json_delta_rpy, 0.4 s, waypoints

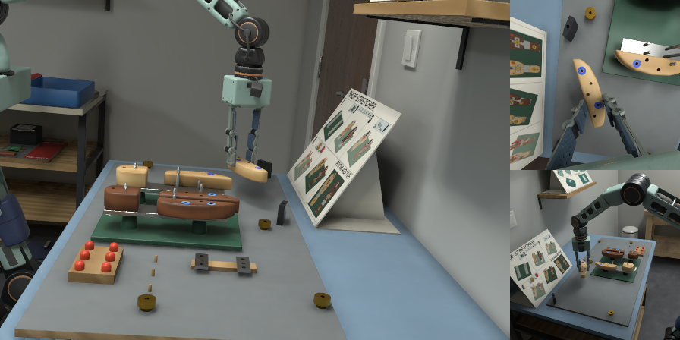R 641 -82 913, 1 1 -100, -91 -42 -1, 36. Base. Camera 541 -1417 1229, 10 96 -25, 99 -7 10

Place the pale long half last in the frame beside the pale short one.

{"arm": {"position": {"x": -66.3, "y": -86.7, "z": 28.7}, "rotation": {"roll": -0.1, "pitch": 0.4, "yaw": 38.8}, "grip": 0.18}}
